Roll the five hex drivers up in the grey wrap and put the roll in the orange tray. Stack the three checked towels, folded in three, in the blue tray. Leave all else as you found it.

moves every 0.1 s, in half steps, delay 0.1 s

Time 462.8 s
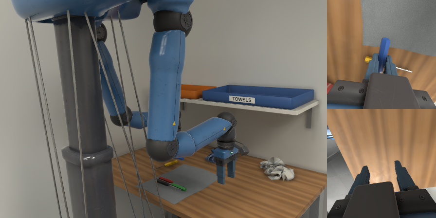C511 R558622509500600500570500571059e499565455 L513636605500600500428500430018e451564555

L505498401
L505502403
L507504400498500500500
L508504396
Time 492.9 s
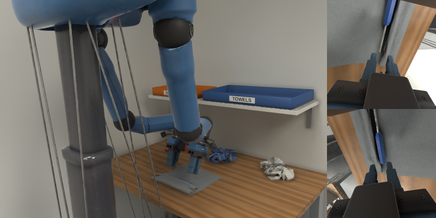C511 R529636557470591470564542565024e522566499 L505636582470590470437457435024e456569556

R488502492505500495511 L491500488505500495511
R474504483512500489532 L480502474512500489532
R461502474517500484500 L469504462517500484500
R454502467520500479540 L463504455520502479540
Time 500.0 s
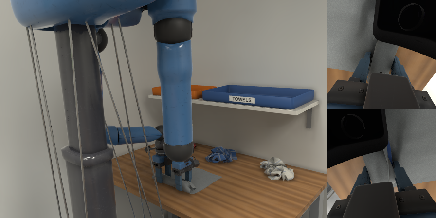C511 R518648549500600500570500571051e512572471 L496649571500600500430500429049e426572538

hold
R500500500500500500497
hold
hold
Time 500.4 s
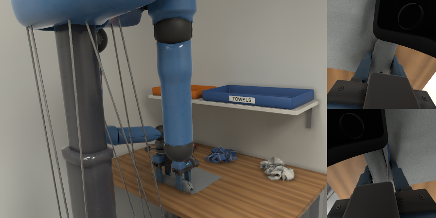C511 R519648549500600500570500571044e512572471 L496649571500600500430500429045e426572538

hold
hold
hold
hold
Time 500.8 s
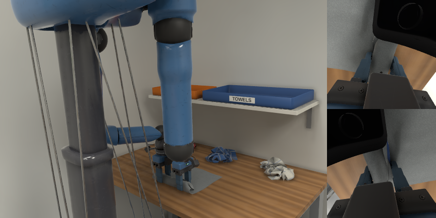C511 R519649549500600500570500571044e512572471 L496648571500600500430500429045e426572538

hold
hold
hold
hold
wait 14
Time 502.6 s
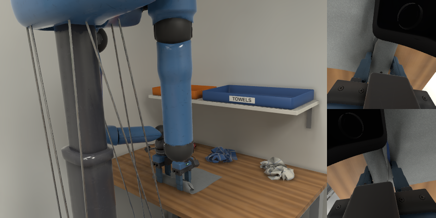C511 R519649549500600500570499571044e512572471 L496648571500600500430500429045e426572538

hold
hold
hold
hold
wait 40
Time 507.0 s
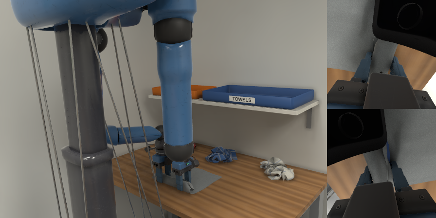C511 R519649549500600500570500571044e512572471 L496648571500600500430500429045e426572538

hold
hold
hold
hold
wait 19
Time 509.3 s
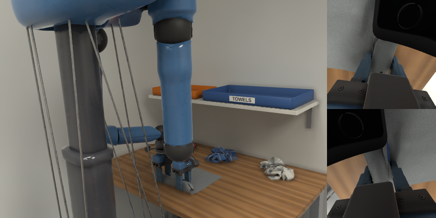C511 R519649549500600500570500571044e512572471 L496648571500600500430500429045e426572538

hold
hold
hold
hold
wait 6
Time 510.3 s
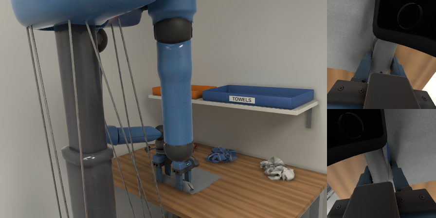C511 R519649549500600500570500571044e512572471 L496648571500600500430500429045e426572538

R500500500500498500497 L500500500500500500497
hold
hold
hold
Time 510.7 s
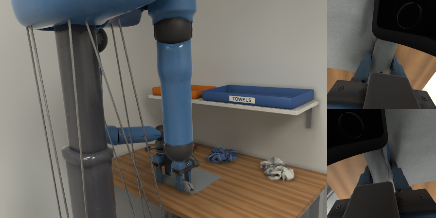C511 R519649549500600501570499571044e512572471 L496648571500600500429500429045e426572538

hold
L500500500500498500497
hold
L502500500502500500497
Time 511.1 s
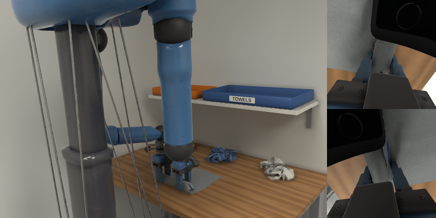C511 R519649549500600501570499571044e512572471 L496649571500600500430499429042e426572538

hold
L500500500500500500497
hold
L500500502500498500497
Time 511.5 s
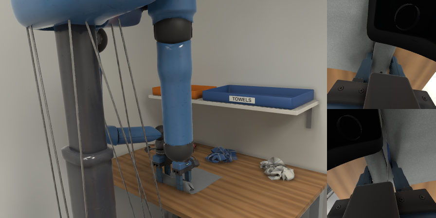C511 R519649549500600501570499571045e512572471 L496649571500600500429500429041e425572538

hold
R498500498498500502507
hold
hold
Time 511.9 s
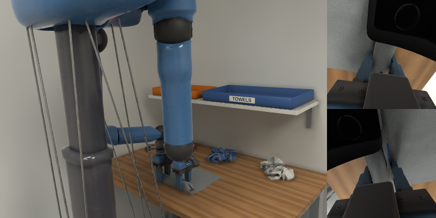C511 R519649549500600500571500571045e512572471 L496649571500600500430500429040e426572538

hold
R500500498495498505500 L502500500497500503497
R500498498490498508500 L502498500490500508500
R500496500487500513500 L502496502485498514500
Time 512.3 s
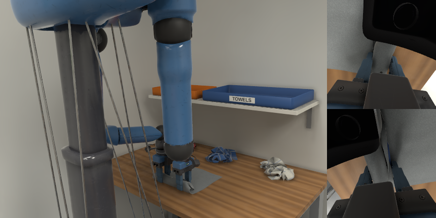C511 R519648549497600497570505571046e512572474 L496648571496600496429495429040e428572539

R498494500483500518500 L502494502483498516500
R500492500480498519500 L500494502482498518500
R500492500480498519500 L500492500480498519497
R498492498480500519500 L500492500480500519500
